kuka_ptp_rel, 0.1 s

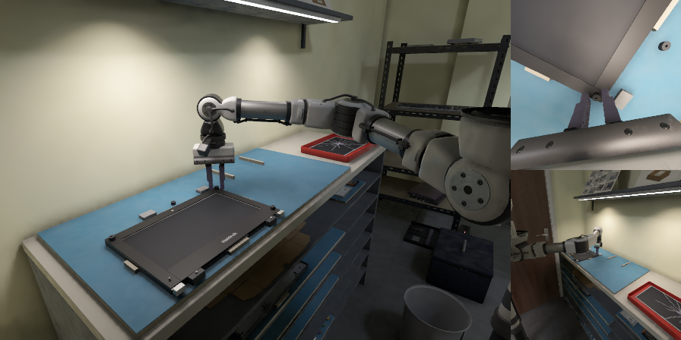R joints 45 96 -87 78 -85 94 -93, 839 -64 42, 0 0 -100, 81 59 0, 21. Torso joints 576. Base. Camera 345 513 376, 49 -79 -36, -85 -52 -2

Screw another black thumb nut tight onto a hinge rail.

PTP_REL {A1 -0.01, A2 -0.16, A3 0.21, A4 -0.02, A5 -0.16, A6 0.17, A7 -12.74}
